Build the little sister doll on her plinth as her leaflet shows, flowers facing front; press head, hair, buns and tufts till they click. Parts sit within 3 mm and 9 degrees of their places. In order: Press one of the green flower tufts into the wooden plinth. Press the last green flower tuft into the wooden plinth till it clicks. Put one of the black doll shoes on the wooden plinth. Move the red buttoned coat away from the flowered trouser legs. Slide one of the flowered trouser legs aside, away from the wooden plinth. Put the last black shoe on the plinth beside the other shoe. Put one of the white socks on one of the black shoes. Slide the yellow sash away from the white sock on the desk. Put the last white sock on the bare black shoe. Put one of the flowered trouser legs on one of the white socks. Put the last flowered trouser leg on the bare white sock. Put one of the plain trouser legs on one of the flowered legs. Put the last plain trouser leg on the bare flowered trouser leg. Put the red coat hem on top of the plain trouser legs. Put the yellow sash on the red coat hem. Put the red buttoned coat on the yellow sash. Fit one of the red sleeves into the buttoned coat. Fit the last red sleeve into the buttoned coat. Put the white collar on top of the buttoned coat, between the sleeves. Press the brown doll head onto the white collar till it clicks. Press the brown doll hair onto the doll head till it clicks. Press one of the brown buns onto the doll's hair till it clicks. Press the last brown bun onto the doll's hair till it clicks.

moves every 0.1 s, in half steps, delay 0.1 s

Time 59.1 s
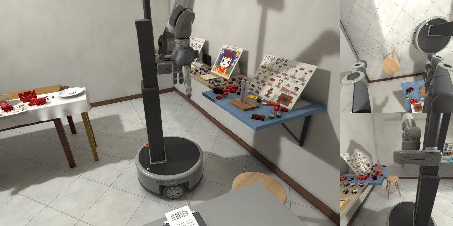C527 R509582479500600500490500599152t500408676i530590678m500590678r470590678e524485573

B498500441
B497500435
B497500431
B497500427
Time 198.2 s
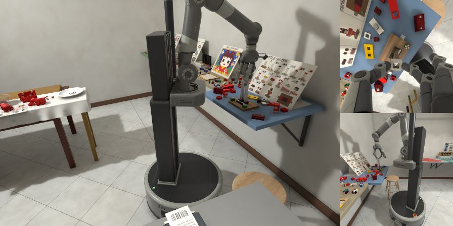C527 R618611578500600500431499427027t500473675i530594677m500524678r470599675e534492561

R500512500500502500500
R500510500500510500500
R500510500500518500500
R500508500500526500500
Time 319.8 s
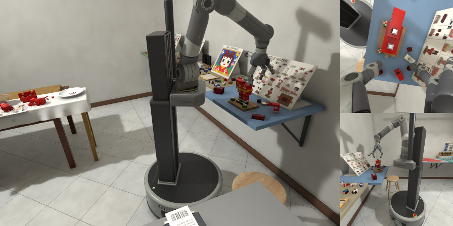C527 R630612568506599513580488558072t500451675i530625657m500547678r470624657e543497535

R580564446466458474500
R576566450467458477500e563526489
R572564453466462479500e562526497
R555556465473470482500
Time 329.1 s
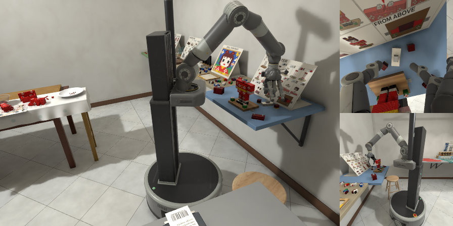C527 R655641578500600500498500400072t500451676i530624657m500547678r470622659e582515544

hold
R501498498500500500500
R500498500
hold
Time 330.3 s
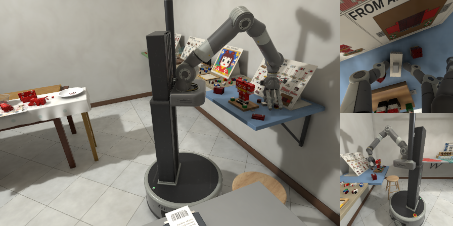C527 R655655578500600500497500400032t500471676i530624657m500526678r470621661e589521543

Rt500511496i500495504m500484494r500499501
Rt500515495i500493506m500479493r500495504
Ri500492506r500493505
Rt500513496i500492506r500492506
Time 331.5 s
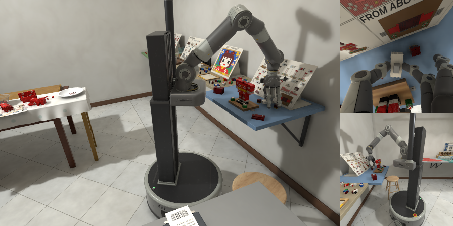C527 R655649578500600500497500400025t500475675i530601673m500524677r470601674e586518543

R477400489500532500500r500495502e435450506
R469396487499544502500e427450508
R462398486499550502500
R459400489499552502500
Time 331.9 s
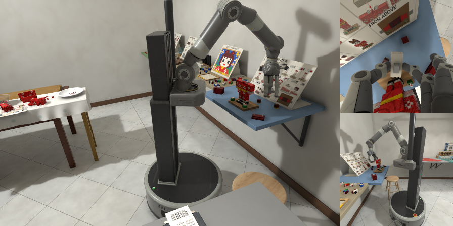C527 R650628576501600500475500403025t500475675i530595676m500524677r470596675e572507545

R447410494501556503500
R434424503501560503500
R420442514499562502500
R408462528499562502500
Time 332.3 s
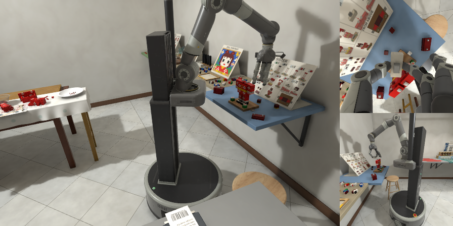C527 R639608575501600500437500422025t500475675i530595676m500524677r470596676e552497552

R406482536501558503500
R413498535502552501500
R438514527501538503500
R471528514501518503500
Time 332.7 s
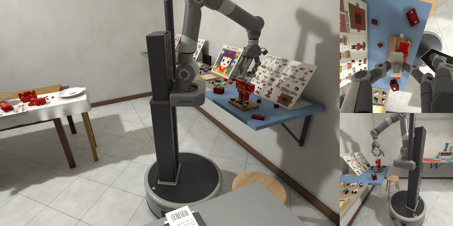C527 R619603582501600500410501457025t500475675i530595676m500524677r470596676e532492561

R496528503
R501514498
hold
hold
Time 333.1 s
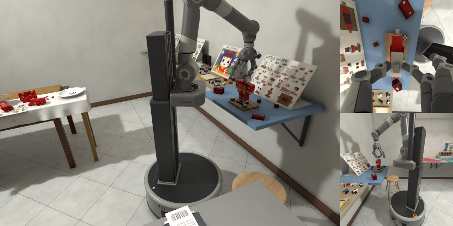C527 R616608583500600500407500464025t500475675i530595676m500524677r470596676e531492561

hold
R503506499499500502500
R503512499498500504500
R503518499
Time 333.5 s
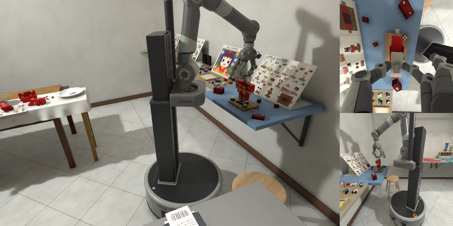C527 R616608583500600500407500464025t500475675i530595676m500524677r470596676e532492561

R500518500
R499516502
R500514500
R500508500
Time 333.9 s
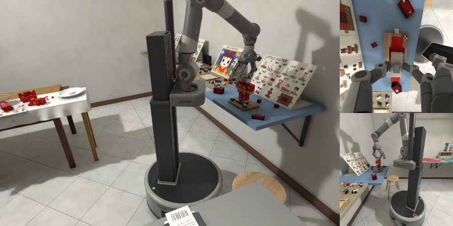C527 R616612583498600499407498464025t500475675i530595676m500524677r470596676e536493560

hold
hold
Rt500506498m500490497
Rt500499500m500499500
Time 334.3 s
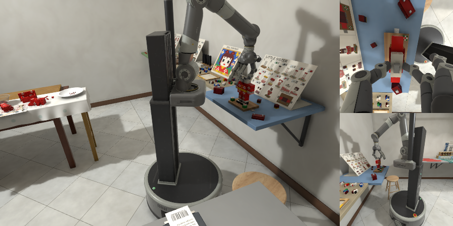C527 R616613583498600499407498464025t500475675i530595676m500524677r470596676e536493560

Rt500498500m500501500
Rt500497500m500502500
Rt500497500m500503500
Rt500492500i500509496m500508500r500508496
Rt500484500i500517491m500516500r500518490
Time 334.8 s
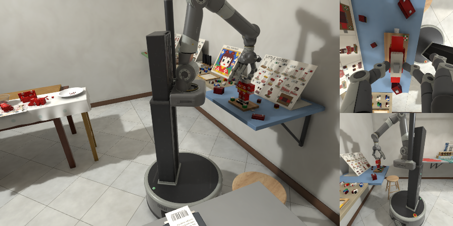C527 R616613583498600499407498464031t500471675i530595676m500526678r470596676e536493560

Rt500477500i500520488m500523500r500520488
Rt500477500i500519487m500522500r500518488
Rt500484500i500513490r500512491
Ri500508493r500508494
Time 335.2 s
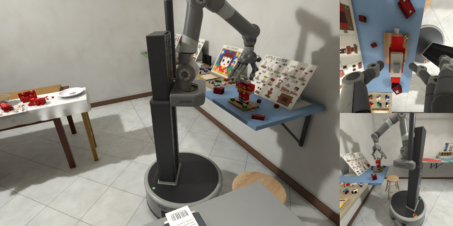C527 R616613583498600499407498464073t500451676i530616665m500548678r470616664e536493560

Ri500503497
Ri500505496r500502498
Ri500505496r500502498
R500502500i500504496
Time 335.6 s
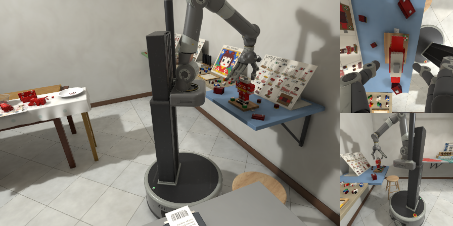C527 R616613583498600499407498464088t500443676i530621661m500555678r470622659e536493560

hold
R500488500i500502498
R500466500i500504496
R491466518
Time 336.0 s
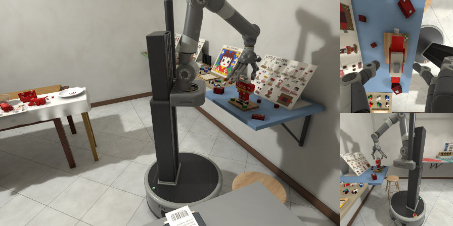C527 R616612583498600499407498464088t500443676i530621660m500555678r470622659e536493560

R480490550500498500500
R469518576501492503500i500503497
R463536589504486506500r500503497
R458544593509476509500i500503497
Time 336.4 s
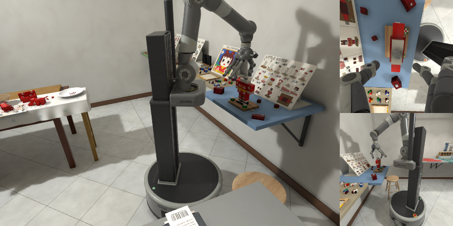C527 R612610593498600500408498462088t500443676i530622660m500555678r470622659e534492562

R455544591514464512500e553508493
R453544591518458513500
R453544591522458513500i500503497r500504496
R454544593520462510500
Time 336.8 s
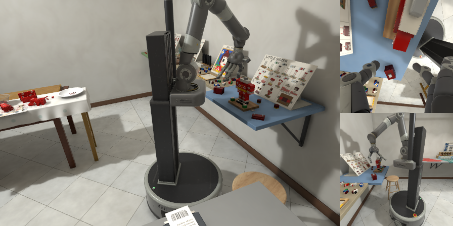C527 R602620614489599506420495440088t500443676i530621661m500555678r470622659e545494561

R453542595517470506500
R456540594512478504500i500503497
R458540589506484501500
R467540571i500503497
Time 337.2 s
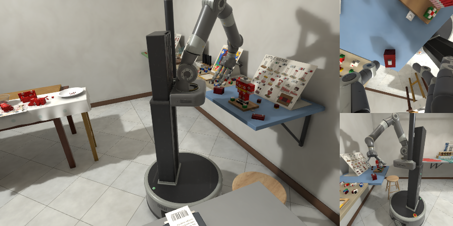C527 R592629634481597514437498423088t500443676i530619662m500555678r470622659e560499563

R483538539503496499500i500503497
R494526513i500503497e511508519
R499512502i500503497
hold
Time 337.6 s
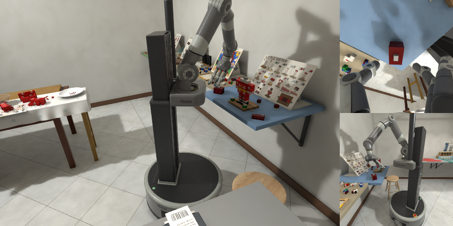C527 R587637644480597514440499420088t500443676i530617664m500555678r470622659e567504570

Ri500505496
Ri500506495
R501514498t500508500i500509492m500491500r500503498
R501538498t500512500m500488500e510510525
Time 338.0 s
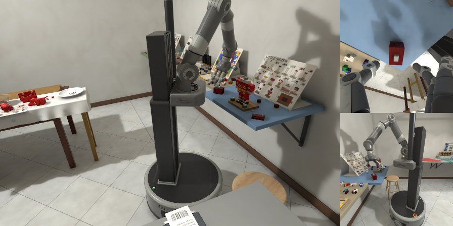C527 R587637645480597514440500420088t500443676i530618663m500555678r470622659e567503570

R503552499t500512500m500488500e510512538
R499550502t500512500m500488500e512514535
R498538499501500498500t500512500m500488500e508510524
R501518498t500512500m500488500e499502515
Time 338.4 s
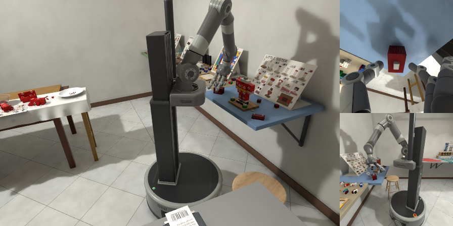C527 R588647645480597514440499420063t500455676i530621660m500542678r470624657e570506577

R501506498t500512500m500490500e495498511
Rt500506499i500503497m500491498r500498502e492498507
R500500500t500512497i500499500m500480494r500493506
Rt500520493i500496503m500468488r500493506e492498507
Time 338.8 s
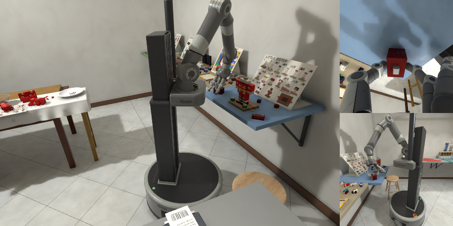C527 R588649644481597515440500420043t500465676i530621660m500532678r470624657e569507579

Rt500522493i500494505m500467487r500492506
Rt500524492i500495504m500465486r500492506
Ri500496503r500492506
Rr500492505
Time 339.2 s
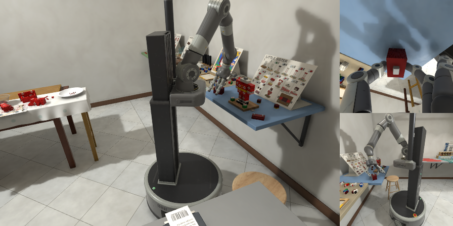C527 R588649644481597515440500420041t500466675i530612667m500530678r470615665e568506580

R500494500i500497502r500492505
R500488500r500492505
R500468500r500492505
R500438500i500499500r500492504
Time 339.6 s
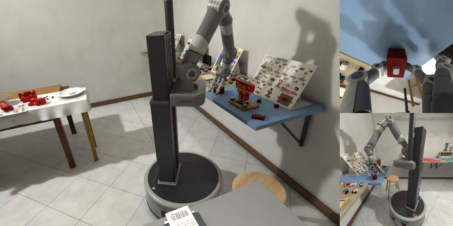C527 R588648644481597515440500420041t500466675i530608670m500530678r470605671e567506580

R502416492502486496500
R505410480502460492500i500497501
R511416474504442488500i500494503r500497501
R512424470502434487500i500493504r500497501
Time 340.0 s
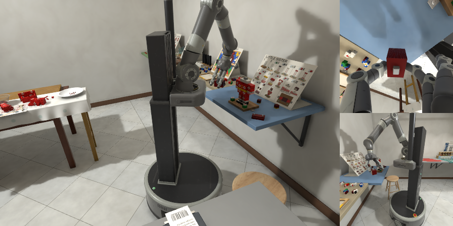C527 R588632642483598513452503412040t500466675i530606671m500530678r470597675e556499574

R513430469502432487500i500493504
R515432465501430489500
R520438459500430491500
R525442450498432490500
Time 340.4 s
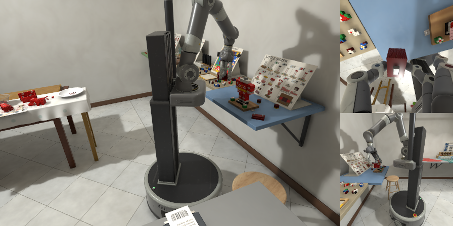C527 R591616635487599507502508400040t500466675i530599675m500530678r470595676e544495569

R530446439495432491500
R534448430495432493500
R542454420494430495500
R547460409492430494500
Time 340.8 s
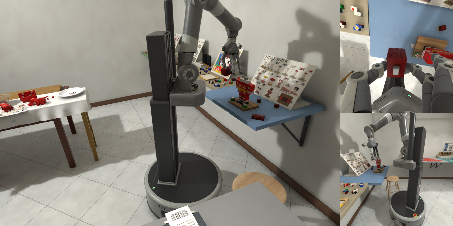C527 R598604622493600500552504415040t500466675i530598675m500530678r470595676e534493566

R548466408489432495500
R546468411488432496500
R542472418487432498500
R535476428485432499500
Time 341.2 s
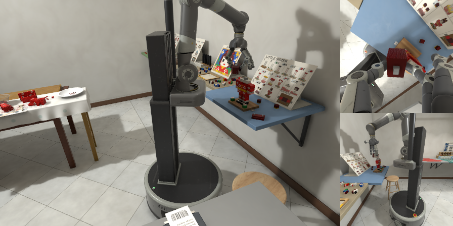C527 R608596603499600492588497453040t500466675i530598675m500530678r470595676e527492564

R527480440484432501500
R521482452485434504500
R517492461485436504500
R513504469485438504500
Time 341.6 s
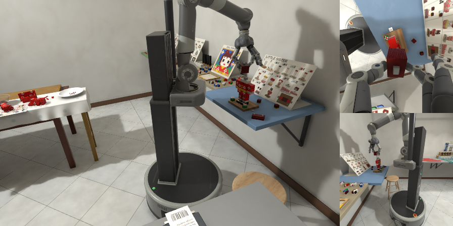C527 R614591589505598483600496503040t500466675i530598675m500530678r470595676e525492563

R509516478489454504500
R503530490495480502500
R502528496
R500514500
